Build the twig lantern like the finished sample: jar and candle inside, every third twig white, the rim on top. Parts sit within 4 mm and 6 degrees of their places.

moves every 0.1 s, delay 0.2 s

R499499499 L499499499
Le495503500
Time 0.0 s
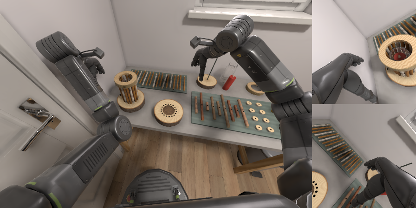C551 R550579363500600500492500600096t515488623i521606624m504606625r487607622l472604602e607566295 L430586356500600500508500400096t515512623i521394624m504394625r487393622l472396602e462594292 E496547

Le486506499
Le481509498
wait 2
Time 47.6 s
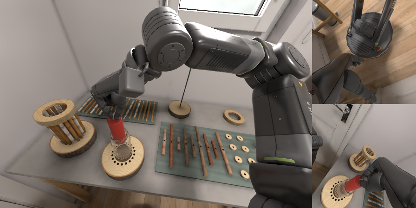C540 R474559300493600501402493519000t515539625i516555626m506544565r490542558l478541553e576526318 L425657232452588496412452502096t515512623i521394624m504394625r487393622l472396602e384596175 E476532

R502532499e501511503
R502528499
R501524499
R501517500
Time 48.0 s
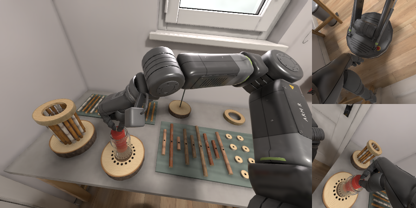C540 R475571300493600501402493519000t515539625i516555626m506544565r490542558l478541553e577528318 L425657232452588496412452502096t515512623i521394624m504394625r487393622l472396602e384595175 E476532

R501509499
hold
hold
hold
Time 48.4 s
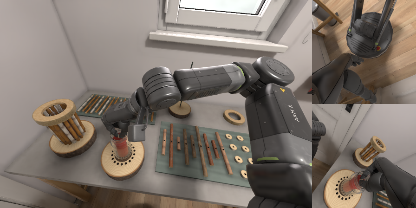C540 R475579299493600501402493519000t515539625i516555626m506544565r490542558l478541553e577533320 L425657232452588496412452502096t515512623i521394624m504394625r487393622l472396602e384595175 E476532

R500499501i501493498
Rt501506498i501494498m500500501r500500501l501499501
R500500501
R500500501i501494498m500500502r500500502
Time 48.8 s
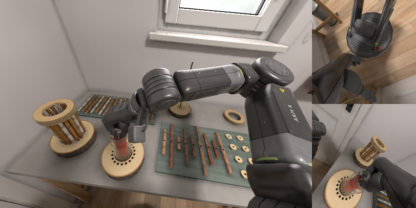C540 R475579300493600501402493519000t515539625i516555626m506544565r490542558l478541553e577533320 L425657232452588496412452502096t515512623i521394624m504394625r487393622l472396602e384595175 E476532

Ri501495498l500500501
Rt501506499m500500502l500500501
Rr500500501l500500501
hold
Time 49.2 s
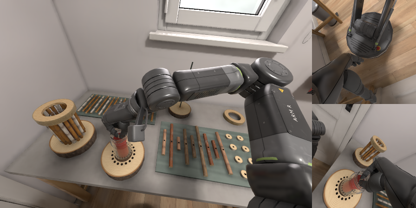C540 R474579300493600501402493519000t515539625i516555626m506544567r490542560l479540554e577533320 L425657232452588496412452502096t515512623i521394624m504394625r487393622l472396602e384595175 E476532

Rl500500501
hold
Rm500500501r500499501
hold
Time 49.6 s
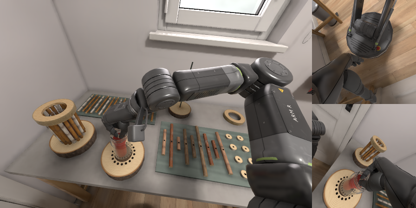C540 R474579300493600501402493519000t515539625i516555626m506544568r490542560l478540555e577533320 L425657232452588496412452502096t515512623i521394624m504394625r487393622l472396602e384595175 E476532

hold
Rt500505498i500496499
Rt500504498m500500501l501499501
Rr500500501
